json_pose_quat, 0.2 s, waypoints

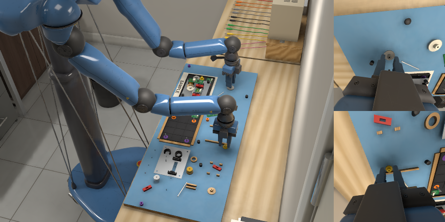R 613 -79 52, 0 0 -100, -100 -1 0, 24. L 558 309 53, 0 0 -100, -26 -97 0, 25. Base. Camera 821 -1246 1400, -26 67 -70, 95 30 -7
{"right": {"position": [0.613, -0.079, 0.052], "rotation": [0.000, -0.710, 0.705, 0.000], "gripper": 0.024}, "left": {"position": [0.558, 0.309, 0.053], "rotation": [0.002, 0.992, -0.129, 0.000], "gripper": 0.025}, "base": [0.000, 0.000, 0.000]}

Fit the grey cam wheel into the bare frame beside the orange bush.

{"right": {"position": [0.613, -0.078, 0.053]}, "left": {"position": [0.558, 0.309, 0.049]}}
